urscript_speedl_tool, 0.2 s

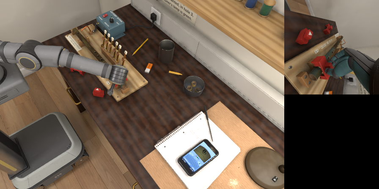R -113 810 643, 29 91 30, -66 -3 75, 11, tips 12 27 104, 17 51 105, 4 51 105. Base. Camera 884, 0 83 56, 100 0 0

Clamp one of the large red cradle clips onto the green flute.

speedl(in_tool([0.010, 0.000, 0.022, 0.00, 0.00, 0.00]), a=5)
rq_move(255)
set_thumb([0.000, 0.000, 0.000])
set_index([0.000, 0.000, 0.000])
set_middle([0.000, 0.000, 0.000])
set_base([0.000, 0.000, 0.00])
